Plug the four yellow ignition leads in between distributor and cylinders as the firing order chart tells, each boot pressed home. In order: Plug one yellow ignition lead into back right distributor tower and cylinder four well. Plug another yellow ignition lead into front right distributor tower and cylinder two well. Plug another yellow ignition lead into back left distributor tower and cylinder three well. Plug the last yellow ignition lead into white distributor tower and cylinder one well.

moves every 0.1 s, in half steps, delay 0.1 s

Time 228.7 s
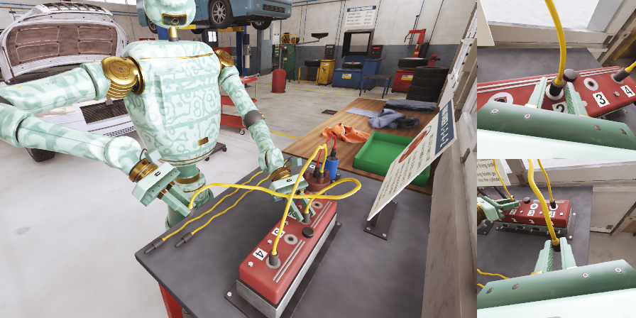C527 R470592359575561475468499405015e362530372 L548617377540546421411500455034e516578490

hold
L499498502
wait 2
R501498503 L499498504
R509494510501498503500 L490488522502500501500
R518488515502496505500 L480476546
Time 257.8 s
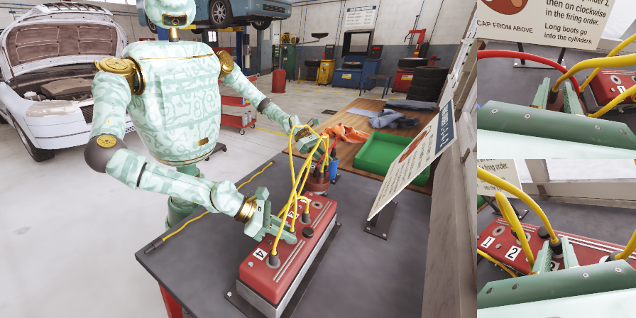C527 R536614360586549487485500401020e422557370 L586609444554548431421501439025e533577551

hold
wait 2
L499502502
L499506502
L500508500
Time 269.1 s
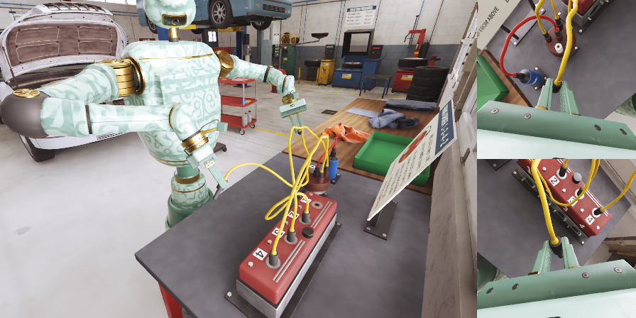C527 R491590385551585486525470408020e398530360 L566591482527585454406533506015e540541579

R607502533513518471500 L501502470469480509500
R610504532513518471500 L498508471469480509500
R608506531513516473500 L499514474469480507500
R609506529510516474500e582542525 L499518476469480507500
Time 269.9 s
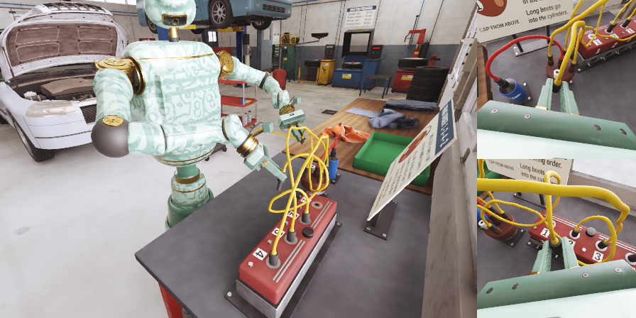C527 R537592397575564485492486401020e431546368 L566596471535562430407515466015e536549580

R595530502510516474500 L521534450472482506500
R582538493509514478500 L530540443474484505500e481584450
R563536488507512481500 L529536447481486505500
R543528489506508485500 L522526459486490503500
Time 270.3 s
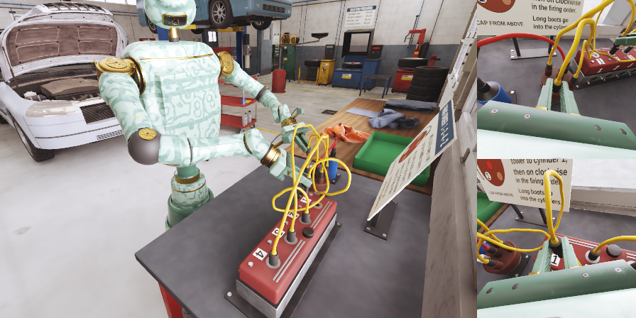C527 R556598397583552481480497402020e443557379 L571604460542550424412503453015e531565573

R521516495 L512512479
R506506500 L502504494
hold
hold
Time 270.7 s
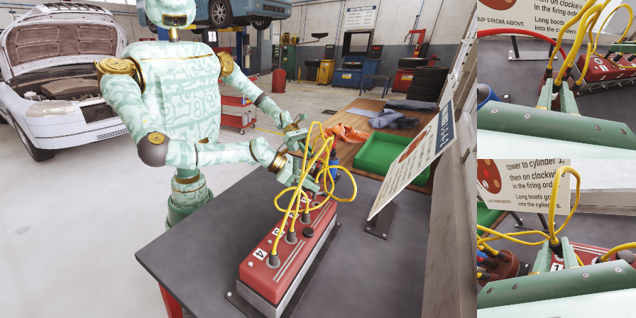C527 R561601396585548480477500403020e446561384 L573607456544546423413500450015e530572567

hold
L500498500
R498500499
L501498498
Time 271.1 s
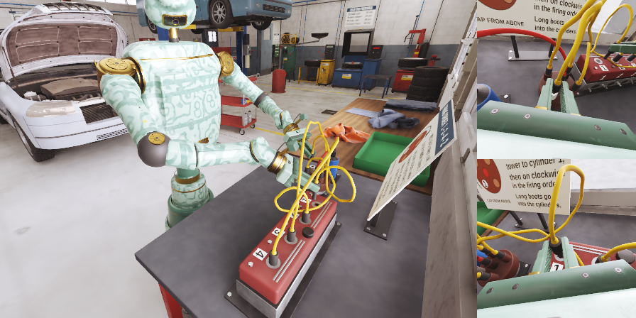C527 R560601396585548480477500403020e446561384 L573607456544547423413500450015e530572567

L501498498
hold
hold
hold
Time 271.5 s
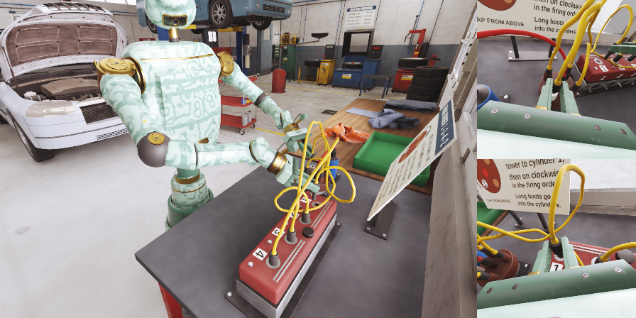C527 R560601396585548480477500403020e446561384 L573607456544547423413500450015e530572567

hold
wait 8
R506504500 L503504493
R513510499e515498510 L505510487
R516518498e516500515 L505516487
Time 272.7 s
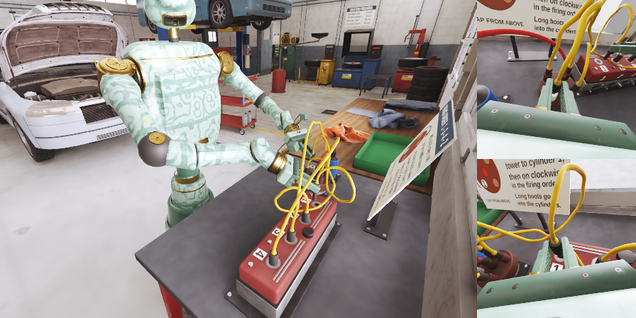C527 R561602396585548480477500403020e446562384 L574607455544547423413500450015e530572566

R511520498e512504513 L504518491
R504520500e506508511 L501518496
R499516502501502498500e503510510 L500516500
R499514502e502508507 L500516500
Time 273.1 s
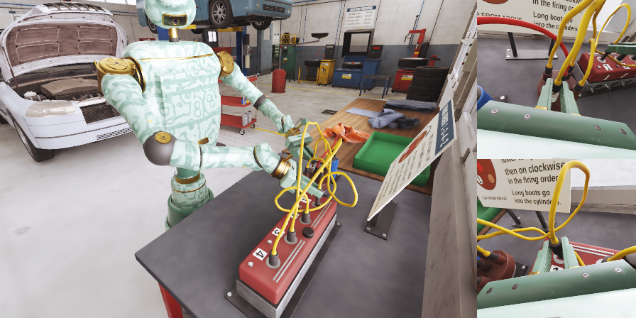C527 R563606395585548480477500403020e449562387 L574611453544547423413500450015e529575564

R500516500e502508507 L500516500
hold
R499504502
hold
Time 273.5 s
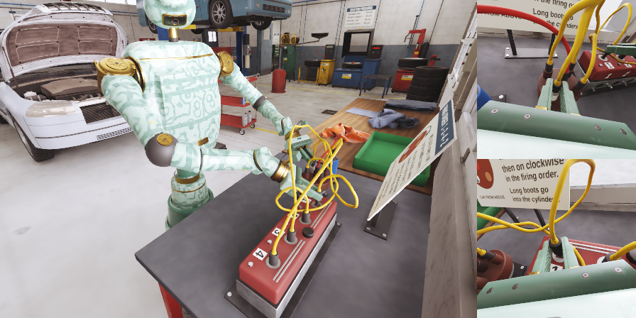C527 R563609395585548479476500403020e449564389 L574613453544546423413500451015e528576563

hold
hold
hold
R499508502 L500508500
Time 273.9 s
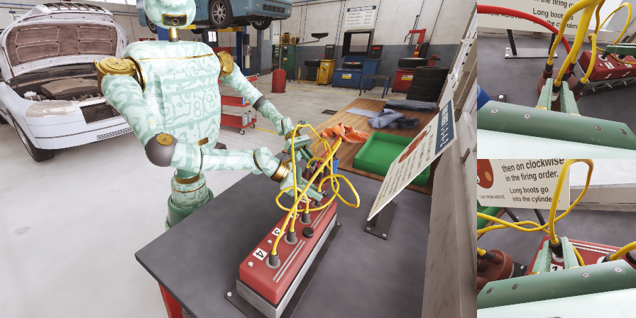C527 R563609395585548479476500403020e449564389 L574613453544546423413500451015e528576563

R499516502 L500512500
R500522500 L500516500
R500528500 L500520500
R500530500 L500524500
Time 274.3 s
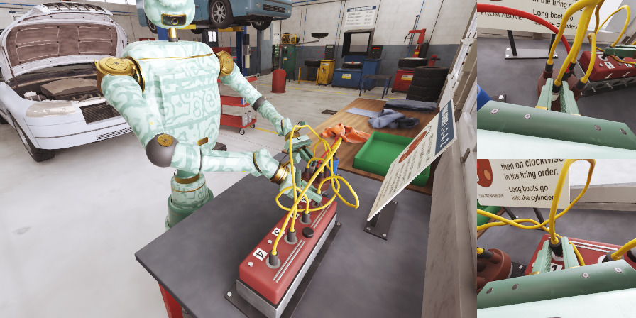C527 R563611395586547479476500403020e449565390 L574614453545545422413501450015e528576563

R500534500 L500528500
R500542500 L500532500
R500550500 L500532500
L500528500
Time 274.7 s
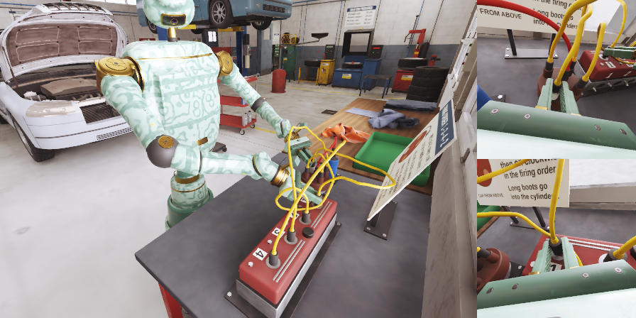C527 R564614395587545479476500403021e449567391 L574615453545544422413501450015e527578562

R499524502502498507500
R499520502 L500522500
R499516502 L500518500
R499512502 L500512500
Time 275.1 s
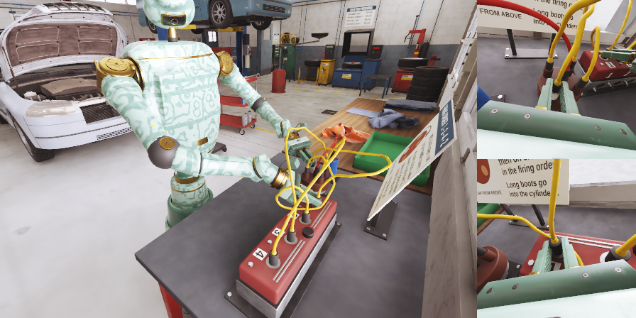C527 R564615395587545479476500403020e449568392 L574615453545544422413501450015e527578562

R499508502 L499506502
R497506501
R497506501
hold
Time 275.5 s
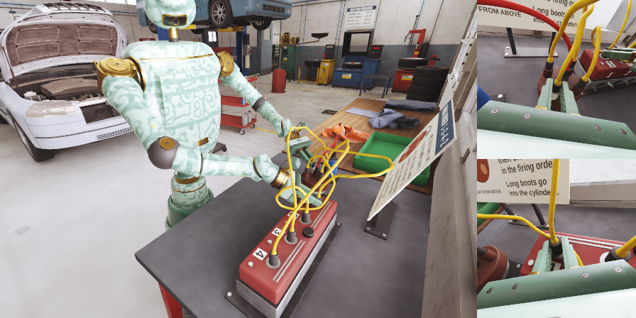C527 R564615395586546479477500403020e449567391 L574615453544546423413500450015e528577563

hold
hold
hold
hold
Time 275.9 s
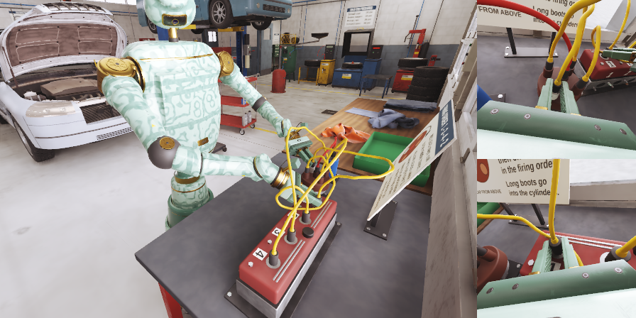C527 R564615395586547479477500403020e449567391 L574615453544546423413500450015e528577563

R500500500500500500500 L500500500500500500500
hold
hold
hold
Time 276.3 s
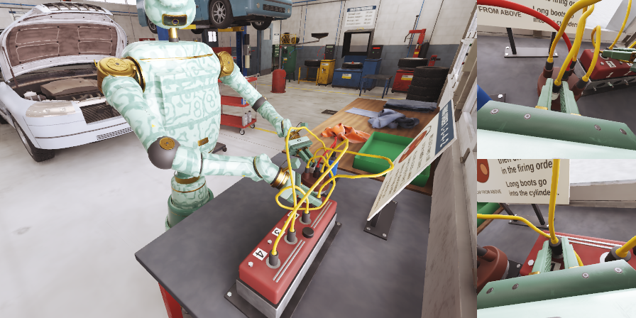C527 R564615395586546479476500403020e449567391 L574615453544546423413500450015e528577563

R500500500500500500510 L500500500500500500519
hold
hold
hold
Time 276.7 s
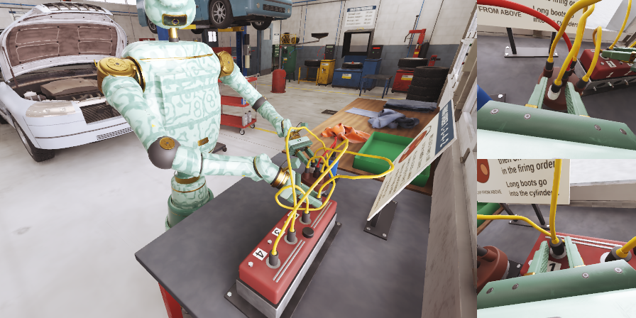C527 R564614395586546479477500403030e449567391 L574615453544546423413500450034e528577563

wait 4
L497500501
L497502501501500503500
hold
hold
R496498500 L499498504
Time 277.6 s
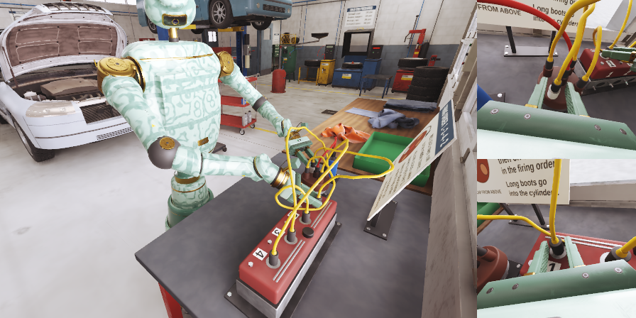C527 R564615395586546479476500403030e449567391 L574615453544547423413499450034e528577563

R478490507500500504500 L489490517
R455480511 L479480537
R433466517500498506500 L468466554504502500500
R421456521498496510500e444482446 L462456565509504499500
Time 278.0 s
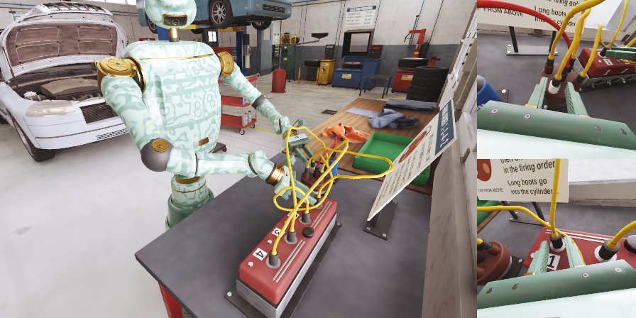C527 R558612397585548479477500403030e445567388 L571613458544547423413500451034e527575567

R416450523494492515500e449466444 L465454564516510498500
R416450523492488521500e456456447 L471460558524514499500
R414452523493486523500e460452453 L485472550529516498500
R414454523493486525500e465450457 L496482544529516496500
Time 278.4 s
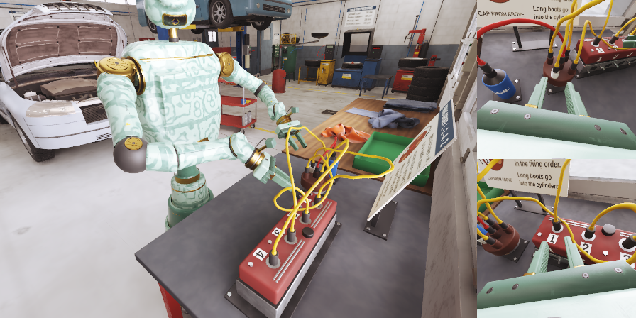C527 R540601401580557482484493402030e434561377 L565603471539557427410507457034e530560580

R410454521492486527500e468446462 L502490539529516496500
R410458517491486529500 L505492538530514499500
R407468509491486529500 L506492539530514499500
R407484503490484531500 L506494539529516496500
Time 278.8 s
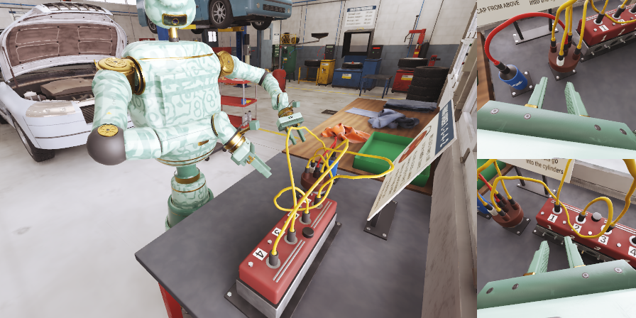C527 R521592405570570486496485401030e426551368 L565601480532571437406516470034e535545583

R412494496493484529500 L505494536527516497500
R422500491492486527500 L505494532524514499500
R437502491493490523500 L505496526520510499500
R453502495495492518500 L504498519515506499500
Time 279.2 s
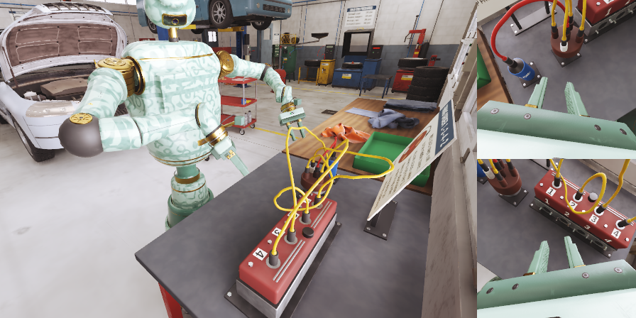C527 R504591404557581488510479403030e418543364 L566600487527581448404522484034e536538584

R473502498 L504498512509504499500
hold
R500500500499500502500
hold
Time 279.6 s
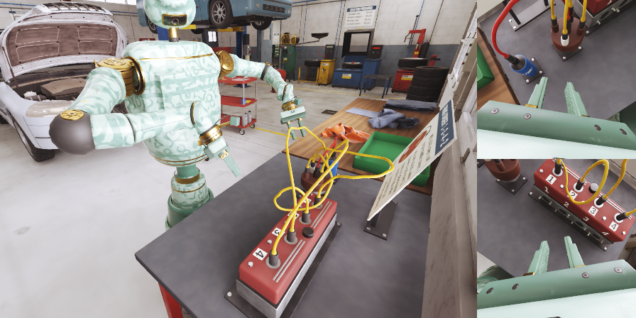C527 R499592403553584488514478403030e415541362 L567600489526584451403523488034e536537584

hold
hold
hold
hold
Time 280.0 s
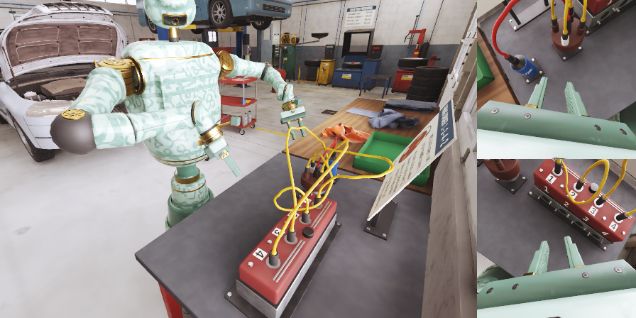C527 R499592403552584488514478403030e415541362 L567600489526583451403523488034e536537584

hold
hold
hold
hold
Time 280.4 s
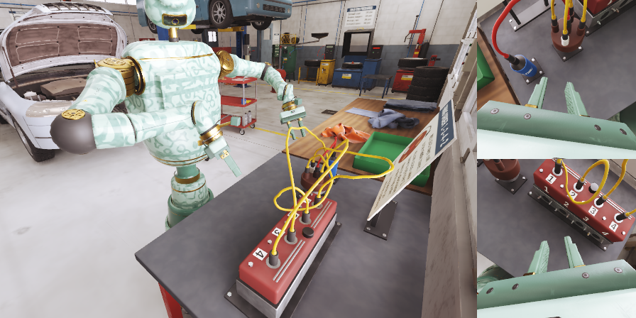C527 R499592403552584488514478403030e415541362 L567600489526583451403523488034e536537584

done
